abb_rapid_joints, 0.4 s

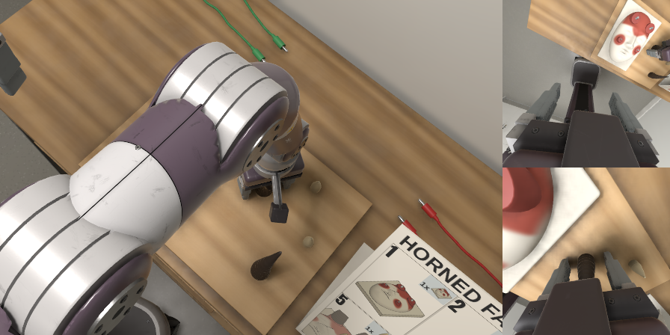R joints 14 63 22 76 0 19 -55, 473 -294 28, 0 0 -100, 65 -76 0, 65. L joints -28 10 5 118 0 47 28, 349 38 364, 0 0 -100, 0 -100 0, 94. Torso joints 882. Base. Camera 194 -343 857, 34 10 -94, 42 -91 6
T_ROB_R: MoveAbsJ [14.2,62.7,22.5,75.6,-0.1,19.4,-54.9], vmax, fine, tool0;
T_ROB_R: g_MoveTo 65.4;
T_ROB_L: MoveAbsJ [-27.6,9.8,4.9,118.0,0.0,47.3,27.6], vmax, fine, tool0;
T_ROB_L: g_MoveTo 94.0;
Set_torso [882.2];
Set_base [0.0,0.0,0.0];

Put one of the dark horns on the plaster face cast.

T_ROB_R: MoveAbsJ [14.3,62.7,22.5,75.6,0.1,19.4,-55.1], vmax, fine, tool0;
T_ROB_R: g_MoveTo 30.8;
Set_base [0.2,0.0,0.0];
